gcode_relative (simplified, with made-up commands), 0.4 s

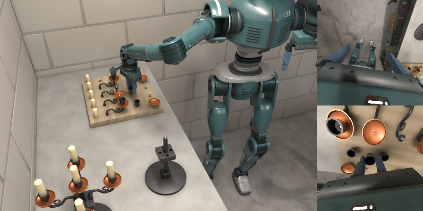R 59 -592 954, -1 -1 -100, -82 -58 2, 28. L 417 -4 1257, 0 0 -100, 0 -100 0, 110. Base. Camera 1214 -563 1780, -77 7 -63, 10 99 -2

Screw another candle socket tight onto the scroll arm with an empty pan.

T1 G91 G1 X5.7 Y-37.2 Z41.9 A-0.9 B1.7 C40.5 S0.0
